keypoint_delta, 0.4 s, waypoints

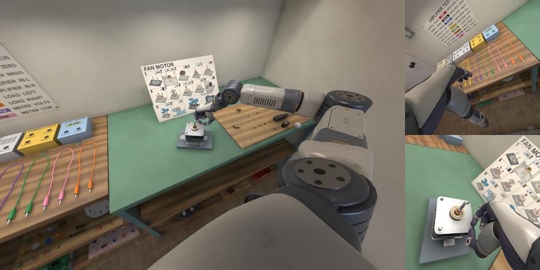R 1 450 495, -8 99 -7, -84 -2 55, 0, tips 17 35 106, 20 56 107, 6 44 69, -10 40 61, -21 40 55. L -518 226 -49, 0 100 0, 59 0 -81, 96, tips 15 12 123, 21 -106 124, 4 -106 125, -13 -107 122, -28 -104 102. Base. Camera 530, 0 73 69, 100 0 0

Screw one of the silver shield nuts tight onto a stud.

R502501499488498486512502512t501507497i500494496m500500495r500501495l500501497 L500500500 B500500500
